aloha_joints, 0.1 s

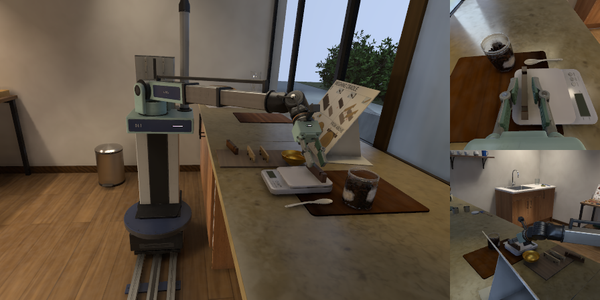R joints -40 94 185 203 -42 -53 -124, 883 550 78, 83 0 -56, -2 -100 -3, 26. Torso joints 563. Base. Camera 1541 178 352, -93 15 -34, 14 99 5
[-0.706, 1.633, 0.185, 0.203, -0.731, -0.931, -2.166, 0.27, 0.563, 0.000, 0.000, 0.000]

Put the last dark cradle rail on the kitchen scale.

[-0.705, 1.671, 0.168, 0.186, -0.697, -0.951, -2.219, 0.27, 0.563, 0.000, 0.000, 0.000]
